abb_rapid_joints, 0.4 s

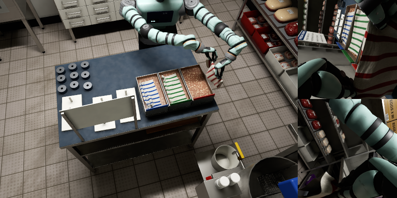R joints 115 5 -59 41 115 -49 -34, 604 273 1047, 39 37 -84, -9 93 36, 0, tips 12 32 106, 19 42 106, 3 42 105. L joints 93 51 -26 49 114 -99 -47, 730 287 1048, 49 10 -86, -18 98 1, 0, tips 11 -36 105, 20 -42 106, 4 -42 106. Torso joints 148. Base. Camera 1436 -189 2075, -50 4 -87, 8 100 0
T_ROB_R: MoveAbsJ [115.0,5.5,-58.8,41.1,114.7,-48.8,-33.7], vmax, fine, tool0;
T_ROB_R: g_MoveTo 0.0;
T_ROB_R: Set_thumb [11.8,32.5,106.0];
T_ROB_R: Set_index [18.8,42.2,105.6];
T_ROB_R: Set_middle [2.7,41.8,105.4];
T_ROB_L: MoveAbsJ [92.5,51.4,-25.9,49.1,114.0,-98.8,-46.6], vmax, fine, tool0;
T_ROB_L: g_MoveTo 0.0;
T_ROB_L: Set_thumb [11.3,-36.0,105.3];
T_ROB_L: Set_index [20.0,-41.9,105.5];
T_ROB_L: Set_middle [4.1,-42.4,105.8];
Set_torso [148.3];
Set_base [0.0,0.0,0.0];

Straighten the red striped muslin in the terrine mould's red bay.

T_ROB_R: MoveAbsJ [112.2,6.5,-58.3,44.4,113.0,-43.7,-33.0], vmax, fine, tool0;
T_ROB_R: Set_thumb [15.0,57.7,96.1];
T_ROB_R: Set_index [15.8,27.2,98.8];
T_ROB_R: Set_middle [3.9,34.3,101.4];
T_ROB_L: MoveAbsJ [93.0,51.2,-27.3,48.9,112.7,-100.1,-46.6], vmax, fine, tool0;
T_ROB_L: Set_thumb [15.4,-58.6,95.7];
T_ROB_L: Set_index [15.9,-28.5,99.4];
T_ROB_L: Set_middle [3.9,-34.6,101.7];
Set_base [0.0,-0.1,0.0];
